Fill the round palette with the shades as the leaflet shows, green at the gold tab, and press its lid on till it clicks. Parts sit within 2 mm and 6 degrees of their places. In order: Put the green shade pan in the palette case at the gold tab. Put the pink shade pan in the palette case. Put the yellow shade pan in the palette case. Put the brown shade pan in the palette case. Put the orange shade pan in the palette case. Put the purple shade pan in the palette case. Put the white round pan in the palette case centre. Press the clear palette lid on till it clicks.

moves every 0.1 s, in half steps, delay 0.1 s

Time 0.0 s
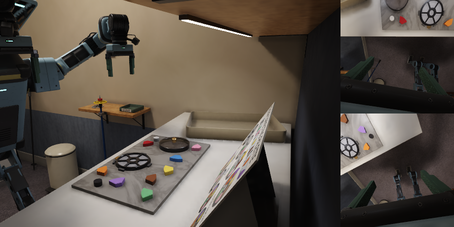C516 R388522418500600500435500424110e323486382 L446528516499600500435500424110e403493577

hold
B504498500
B514495500
B527490500
B540484501
B549480501
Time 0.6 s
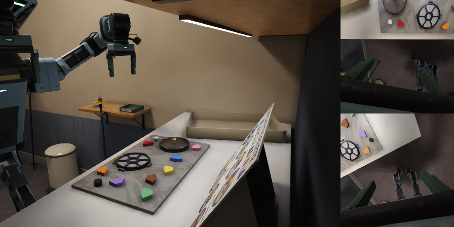C516 R392522411500600499435499424110e326486377 L450528510500600500435500424110e406493572

B555479501
B556478500
B553479500
B547482501
B537486501
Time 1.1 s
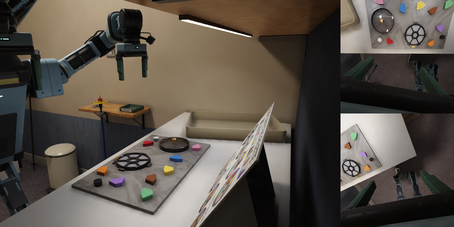C516 R407523383499600500436500423110e340486350 L465528482499600500435500424110e420493545

B525490500
B511495500
hold
hold
hold
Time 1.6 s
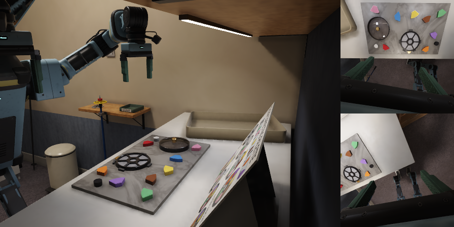C516 R412522375500600500436500423110e346486339 L469528474499600500435500424110e426493534

hold
hold
hold
hold
hold
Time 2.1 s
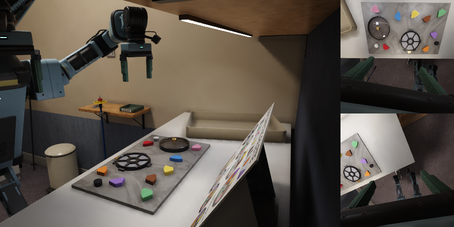C516 R412522375500600500436500423110e346486339 L469528474499600500435500424110e426493534

hold
L501506488500504500460
L504514473500508500460
L509528450500516500460
L510540426500522500460
L512552410500526500464
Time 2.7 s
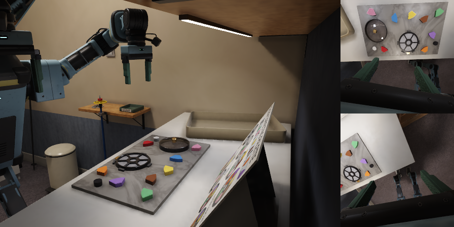C516 R412522375500600500436500423110e346486339 L470531468499600500431500428080e428491531

L515558403498530499500
L515564398498532499500
L515566398498532499500
L514566400498530499500
L514568400498530499500
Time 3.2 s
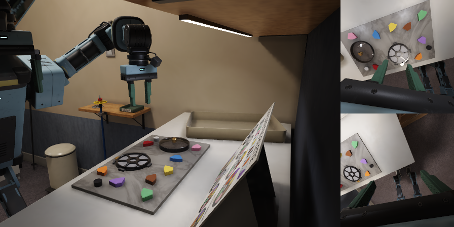C516 R412522375500600500436500423110e346486339 L474547443500600501414500449044e437485510

L515570403498530499500
L514574404498530499500e543542415
L514576407498528499500e547566423
L515580413498528499500e543578428
L514586417498526499500e537584426
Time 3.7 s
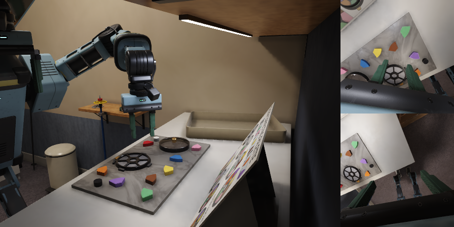C516 R412522375500600500436500423110e346486339 L477567417500600501403500475044e448493486

L513590423498522499500e528584432
L511588439498518499500e517570441
L508582457498514499500e509558455
L504560476e504536473
L502536490
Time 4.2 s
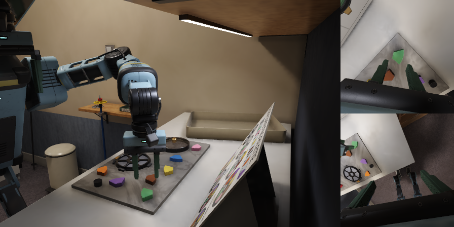C516 R412523375500600500436500423110e346486339 L480590399500600501400500494044e455513469

L501516498
L500506500
hold
hold
L500514503
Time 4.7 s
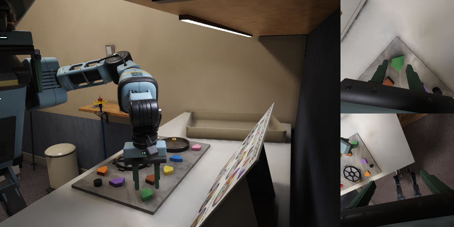C516 R412522375500600500436500423110e346486339 L480595398500600500400500495044e455516467

L499528504500502500500
L498530503
L499522502
hold
L500504500
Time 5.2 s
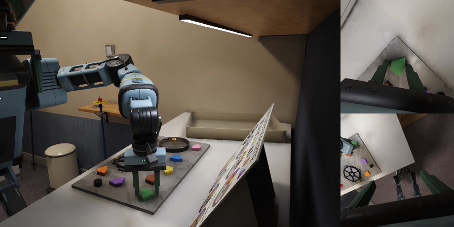C516 R412522375500600500436500423110e346486339 L480601399500600500400500495044e456518467

hold
hold
L500500500500500500484
hold
hold
hold
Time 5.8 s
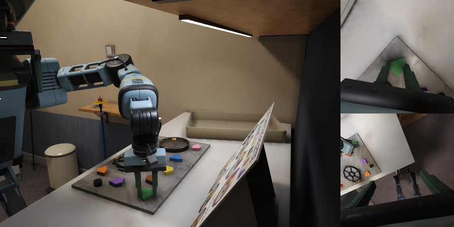C516 R412522375500600500436500423110e346486339 L480601399500600500400500495032e456518467

L499496502
L498486503
L495474514500502500500
L483464542500510500500
L469462571500518500500
L460470594500524500500
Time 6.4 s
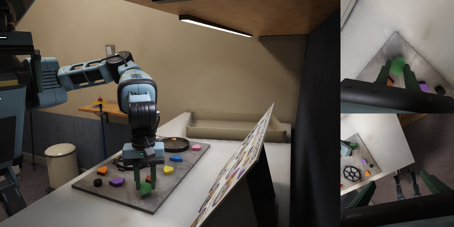C516 R412522375500600500436500423110e346486339 L478596403500600500400500499032e456515472

L454478610502528501500
L453488616502530501500
L450494616502530501500e477516626
L450502616502530501500e470534626
L453508616502530501500
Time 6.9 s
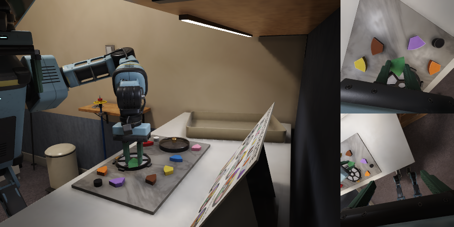C516 R412522375500600500436500423110e346486339 L466591431500600499403501524032e452512504

L455516605502528501500
L461522590502524501500
L475524560503516500500
L487524532503508500500
L496516512
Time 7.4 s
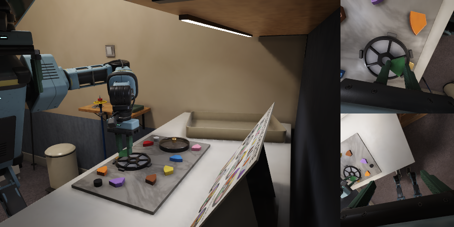C516 R412522375500600500436500423110e346486339 L455594455500600499410500544032e441525530

L499506504
hold
hold
hold
L497502500
L496504502
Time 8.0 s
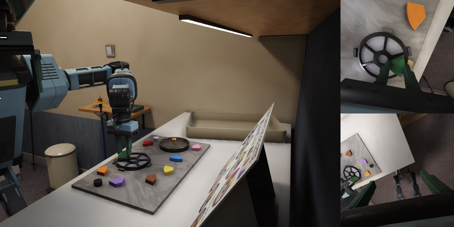C516 R412522375500600500436500423110e346486339 L454597458500600500411500546032e440526532

L496508502
L500510500
L500510500
L500510500
L500508500
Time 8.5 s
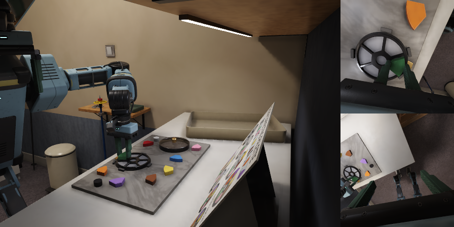C516 R412522375500600500436500423110e346486339 L454599458500600500411500546032e440526532

hold
hold
L500502500498500499512
hold
hold
